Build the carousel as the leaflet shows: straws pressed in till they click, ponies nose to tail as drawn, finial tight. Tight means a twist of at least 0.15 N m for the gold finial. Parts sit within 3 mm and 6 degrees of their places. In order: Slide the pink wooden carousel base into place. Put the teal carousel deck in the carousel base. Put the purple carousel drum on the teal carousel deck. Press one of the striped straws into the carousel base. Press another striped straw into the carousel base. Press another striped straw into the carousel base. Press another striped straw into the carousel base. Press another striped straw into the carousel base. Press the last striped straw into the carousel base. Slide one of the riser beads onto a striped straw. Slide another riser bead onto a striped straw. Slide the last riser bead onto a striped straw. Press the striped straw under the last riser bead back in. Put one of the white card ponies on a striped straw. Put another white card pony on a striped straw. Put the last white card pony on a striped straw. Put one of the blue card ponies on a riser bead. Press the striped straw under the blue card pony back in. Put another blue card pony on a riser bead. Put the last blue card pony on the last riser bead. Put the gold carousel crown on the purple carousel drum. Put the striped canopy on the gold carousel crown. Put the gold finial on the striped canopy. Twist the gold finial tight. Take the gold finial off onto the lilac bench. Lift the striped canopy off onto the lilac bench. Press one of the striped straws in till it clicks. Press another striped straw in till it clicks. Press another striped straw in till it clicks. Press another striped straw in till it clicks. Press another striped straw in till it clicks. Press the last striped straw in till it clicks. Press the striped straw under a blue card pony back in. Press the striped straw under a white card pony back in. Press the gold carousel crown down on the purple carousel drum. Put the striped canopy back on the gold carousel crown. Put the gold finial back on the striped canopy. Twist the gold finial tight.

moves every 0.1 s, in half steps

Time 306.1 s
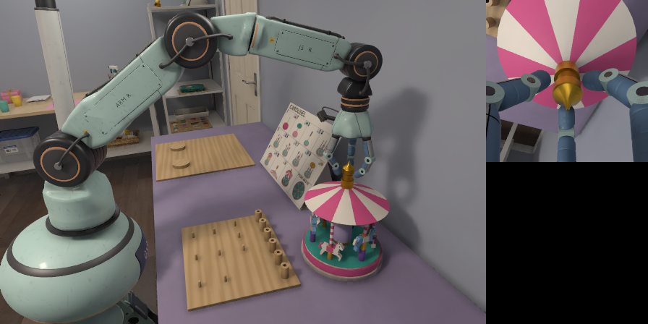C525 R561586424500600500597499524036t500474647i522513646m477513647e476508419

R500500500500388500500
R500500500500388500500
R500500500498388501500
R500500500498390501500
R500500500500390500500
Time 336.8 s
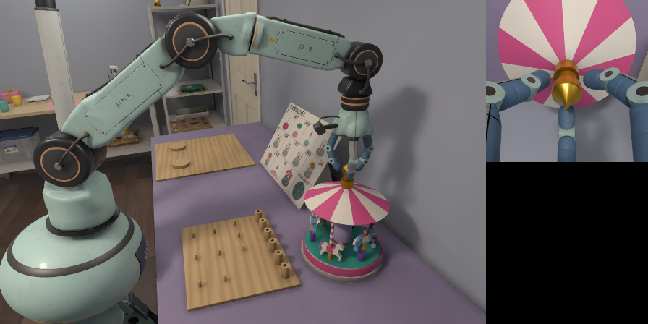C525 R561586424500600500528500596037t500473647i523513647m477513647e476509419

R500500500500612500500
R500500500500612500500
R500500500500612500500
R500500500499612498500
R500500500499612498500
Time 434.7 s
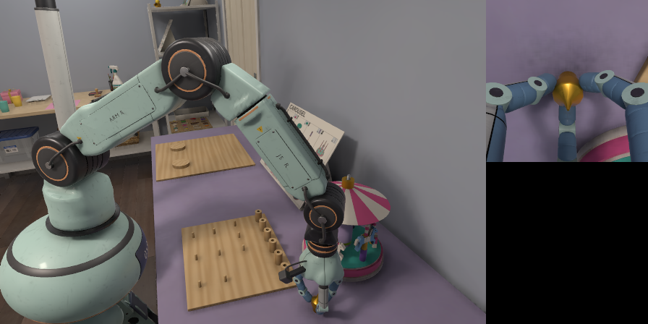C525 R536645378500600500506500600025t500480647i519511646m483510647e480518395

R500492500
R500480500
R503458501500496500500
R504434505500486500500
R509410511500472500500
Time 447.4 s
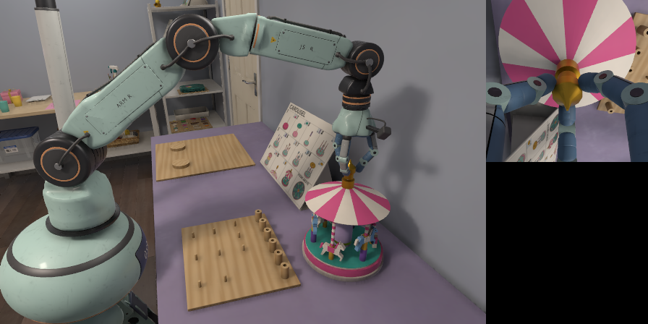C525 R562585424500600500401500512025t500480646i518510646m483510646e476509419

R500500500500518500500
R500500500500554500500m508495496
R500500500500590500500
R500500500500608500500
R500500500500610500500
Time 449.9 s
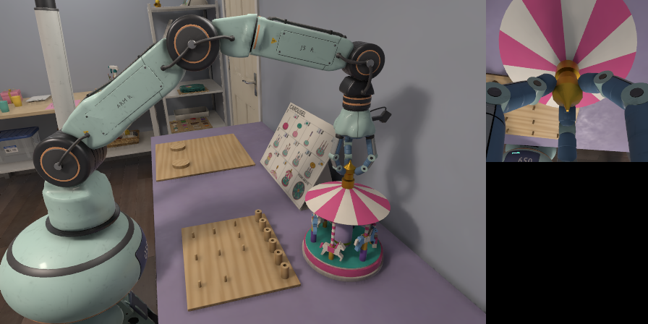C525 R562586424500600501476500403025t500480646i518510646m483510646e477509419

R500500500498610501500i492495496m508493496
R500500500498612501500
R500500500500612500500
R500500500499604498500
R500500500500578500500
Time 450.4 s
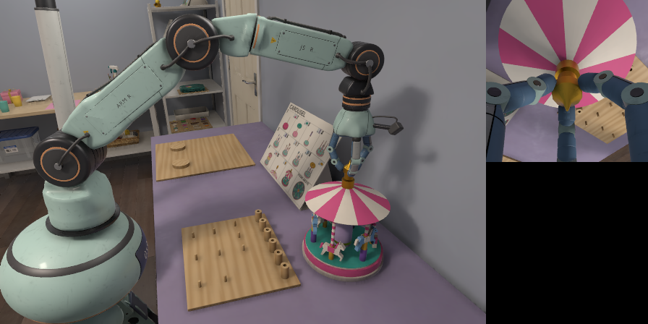C525 R562586424500600500406500466025t500480646i518510646m483510646e476509419

R500500500500546500500
R500500500500520500500
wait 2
Rt500505498i494496497m506496497
Rt500502499i498499499m502499499
Rt500499500i501501500m499501500
Rt500497500i503502500m497502500
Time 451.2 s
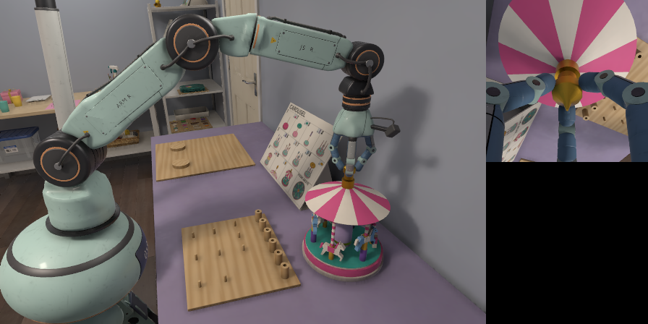C525 R562586424500600500402500480027t500478646i519511646m482511646e476509419

Rt500496500i503502500m497502500
hold
Rm497501500
Rt500499500i501501500m498501500
R500500500500498500500t500499500
R500500500500484500500m499501500
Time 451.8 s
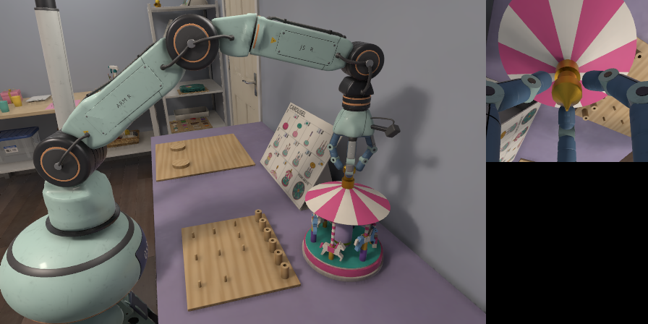C525 R562586424500600500402500479035t500475646i522513646m478512646e476509419

R500500500500464500500
R500500500500432500500
R500500500500404500500
R500500500500390500500
R500500500500390500500
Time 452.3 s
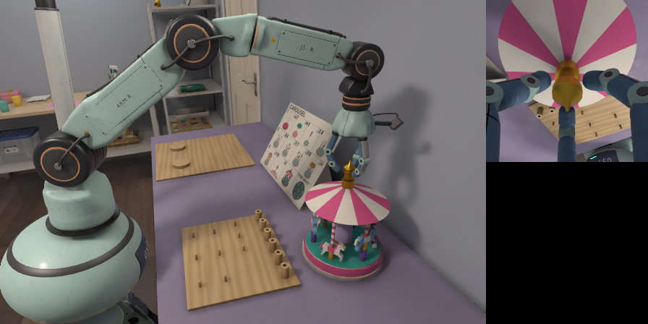C525 R562586424500600500438500422036t500474646i522513646m477513646e476509419

R500500500500390500500
R500500500500390500500
R500500500500388500500
R500500500500390500500
R500500500500388500500
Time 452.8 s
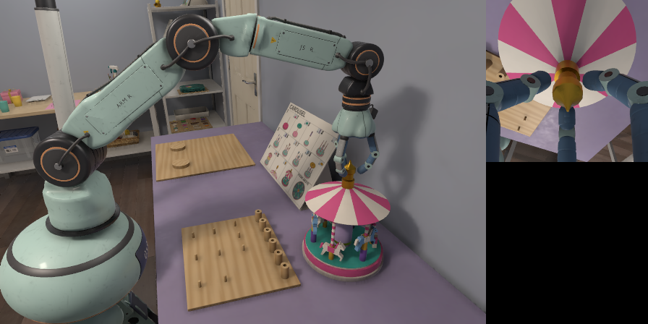C525 R562586424500600500535500406036t500474646i522513646m477513646e476509419

R500500500501388502500
R500500500501390502500
R500500500502390499500
R500500500502390499500
R500500500500388500500
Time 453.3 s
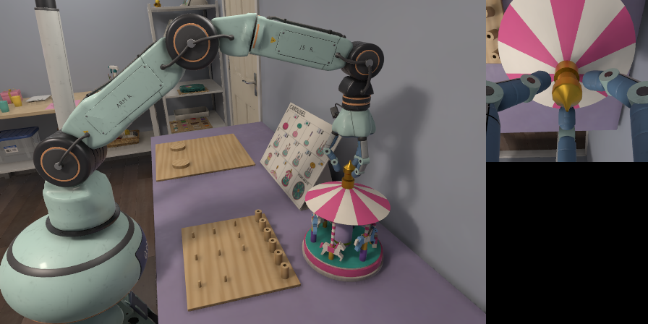C525 R562586424500600500598500482036t500474646i522513646m477513646e476509419

R500500500500388500500
R500500500500388500500
R500500500500388500500
R500500500500390500500
R500500500500390500500
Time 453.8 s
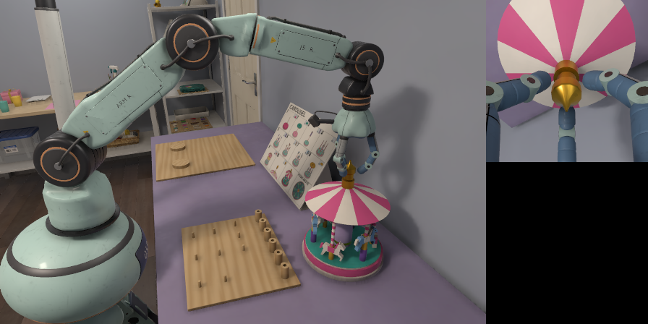C525 R562586424500600500565500576036t500474646i522513646m477513646e476509419

R500500500500390500500
R500500500500388500500
R500500500500388500500
R500500500500388500500
R500500500500390500500
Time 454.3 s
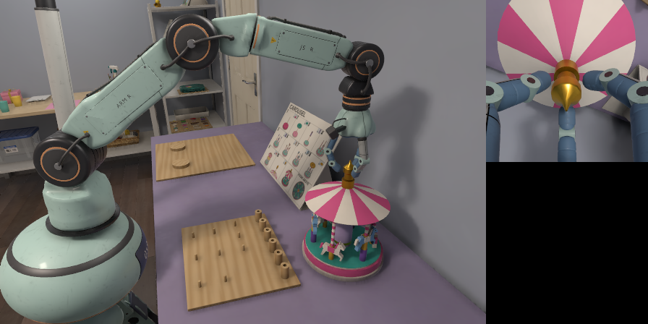C525 R562586424500600500467500595036t500474646i522513646m477513646e476509419

R500500500500388500500
R500500500500390500500
R500500500500390500500
R500500500500396500500
R500500500500434500500
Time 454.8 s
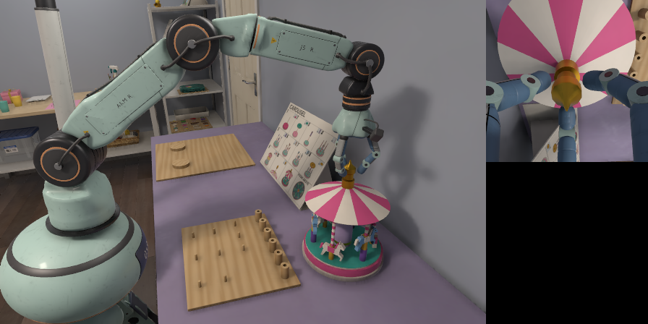C525 R562586424500600500402500522036t500474646i522513646m477513646e476509419

hold
hold
hold
Rt500504500i497498500m504498500
hold
Rt500504500m504498500
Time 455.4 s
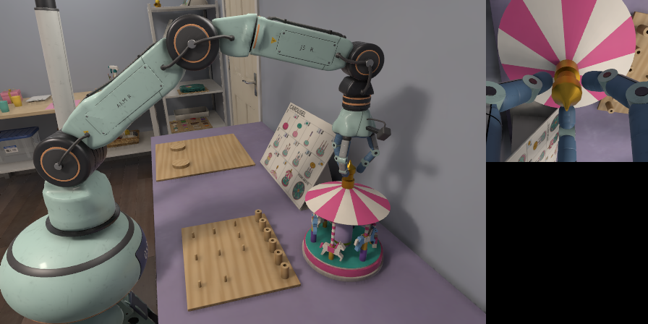C525 R562586424500600500401500512031t500477646i521512646m479512646e476509419

Rt500504500i497498500m504498500
Rt500504500i497498500m504498500
Rt500499500i497498500m504497500
Rt500501499i499499499m502499499
Rt500505498i495497498m506496497
Rt500509497i491495496m509495495
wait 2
R500500500m509495496
R500500500500502500500
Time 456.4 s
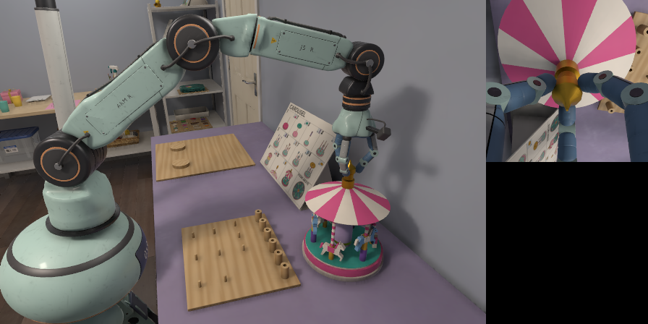C525 R562586424500600500401500512025t500479646i518510646m483510646e476509419

R500500500500508500500
R500500500500534500500
R500500500500574500500
R500500500500602500500
R500500500500610500500
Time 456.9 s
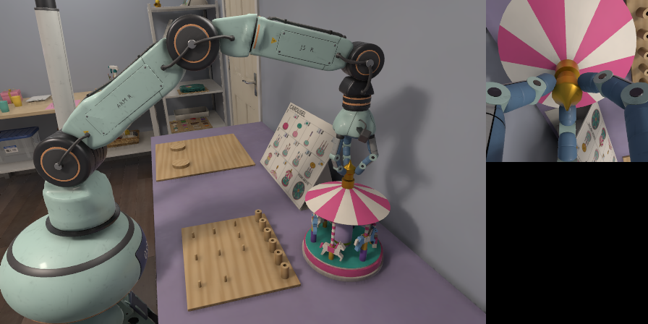C525 R562586424500600500424500565025t500479646i518510646m483510646e476509419

R500500500500612500500
R500500500500610500500
R500500500500612500500
R498500501500612500500
R498500501500612500500i491496496m508494496
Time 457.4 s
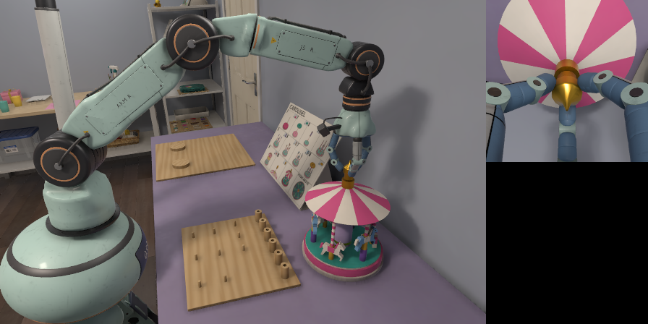C525 R562586424500600500517500599025t500479646i518510646m483510646e476509419

R498500501500612500500
R498500501500610500500
R500500500500612500500
R500500500501612502500
R498500501500612500500
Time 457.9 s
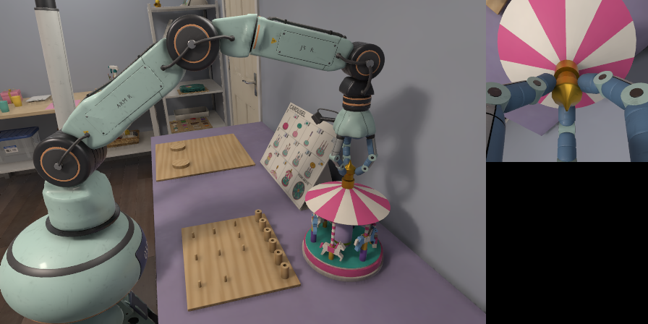C525 R562586424500600500593500535025t500480646i518510646m482510646e476509419

R499500503500612500500
R501500502500612500500
R500500500500612500500
R501500502500610500500
R501500502500610500500
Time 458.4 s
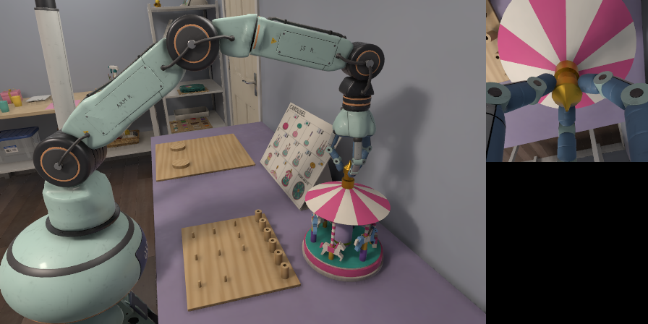C525 R562586424500600500578500438025t500480646i517511646m482510646e476509419

R500500500500612500500i493494496
R500500500500612500500
R501500502500612500500
R501500502500612500500
R501500502500610500500
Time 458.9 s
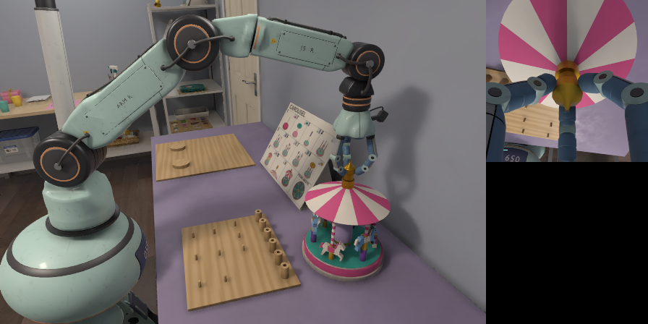C525 R562586424500600500496500400025t500480646i518510646m483510646e477509419

R501500502498610501500
R500500500498612501500
R500500500500612500500
R500500500499612498500
R500500500500592500500
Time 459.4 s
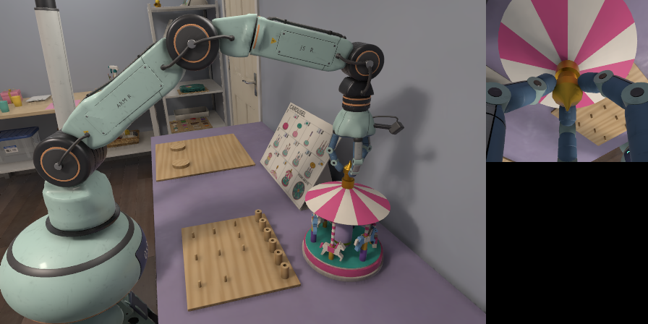C525 R562586424500600500412500453025t500480646i518510646m483511646e476509419

R500500500500560500500
R500500500500530500500t500505498i492496497m506494497
Rt500504498i494497498m505495497
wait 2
Rt500503499i497499499m503498499
Rt500501500i499500500m501500500
Rt500498500i502501500m498501500
Rt500496500i504502500m496502500
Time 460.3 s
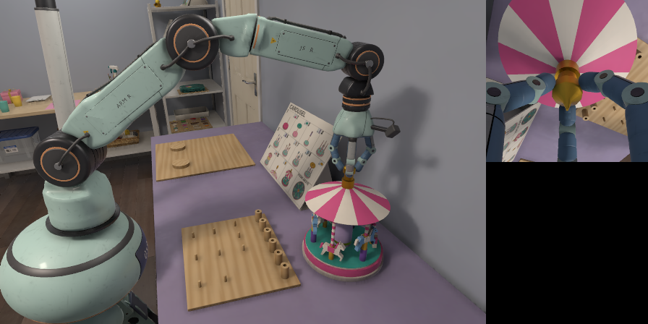C525 R562586424500600500402500479027t500478647i519511646m482511647e476509419

Rt500496500
Rm497502500
Rt500498500i501501500m498501500
Rm498501500
R500500500500492500500
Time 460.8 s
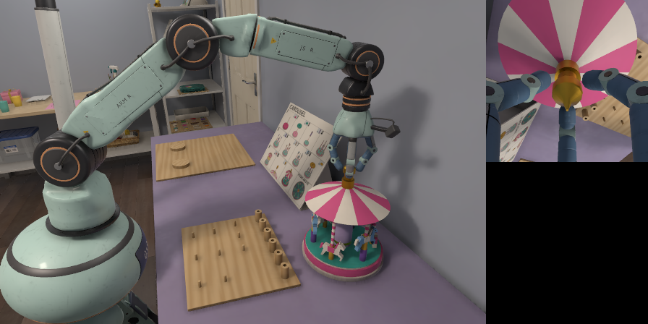C525 R562586424500600500402500479036t500474647i523513646m478513647e476509419

R500500500500476500500
R500500500500446500500
R500500500500410500500
R500500500500388500500
R500500500500382500500
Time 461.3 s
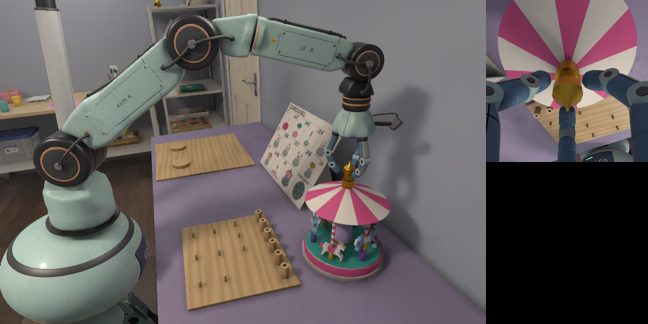C525 R562586424500600500441500420037t500474647i523513646m477513647e476509419

R500500500500380500500
R500500500500380500500
R500500500500382500500
R500500500500382500500
R500500500500380500500
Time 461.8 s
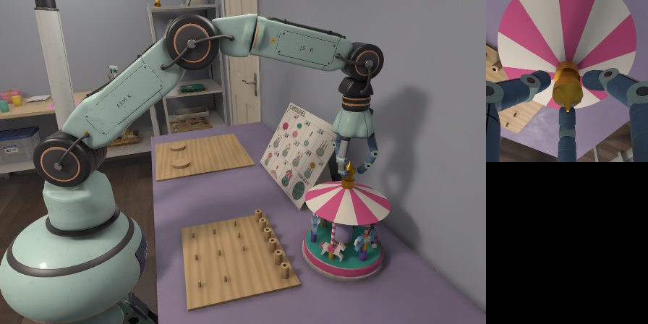C525 R562586424500600500546500411037t500474647i523513646m477513647e476509419

R500500500501380502500
R500500500501380502500
R502500499502380499500
R500500500502382499500
R500500500500382500500
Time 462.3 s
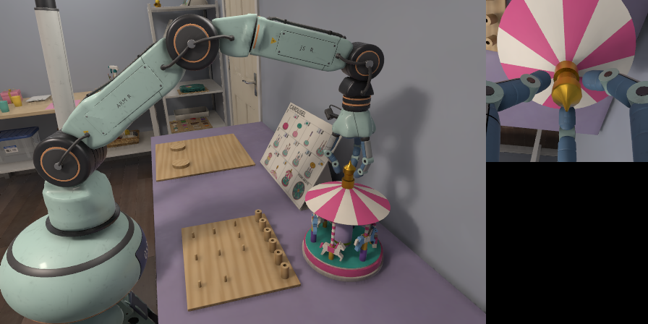C525 R562586424500600500600500491037t500474647i523513646m477513647e476509419

R500500500500378500500
R500500500500380500500
R500500500500380500500
R500500500500380500500
R500500500500380500500
